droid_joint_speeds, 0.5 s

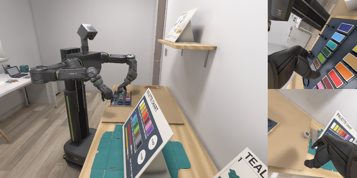R joints 118 86 -116 125 68 -62 44, 461 -340 140, 0 0 -100, 100 2 0, 27, tips 12 12 105, 13 66 106, 5 37 62, -9 34 56, -18 33 50. L joints 91 23 -106 94 128 -61 -110, 420 -26 47, 17 -29 -94, 94 35 6, 28, tips 12 -12 105, 12 -67 105, 6 -37 61, -8 -34 54, -18 -33 47. Torso joints 694. Base. Camera 921 -1113 563, -32 88 -36, 94 35 3

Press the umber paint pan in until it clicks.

[0.01, -0.01, 0.01, 0.01, 0.01, -0.01, 0.01, 0.67, 0.000, 0.000, 0.000, 0.000, 0.000, 0.000, 0.000, 0.000, 0.000, 0.000, 0.000, 0.000, 0.000, 0.000, 0.000, 0.10, -0.30, -0.15, -0.30, -0.01, -0.26, 0.20, 0.66, 0.000, 0.000, 0.000, 0.000, 0.000, 0.000, 0.000, 0.000, 0.000, 0.000, 0.000, 0.000, 0.002, 0.001, 0.006, -0.003, 0.000, 0.000, 0.000]
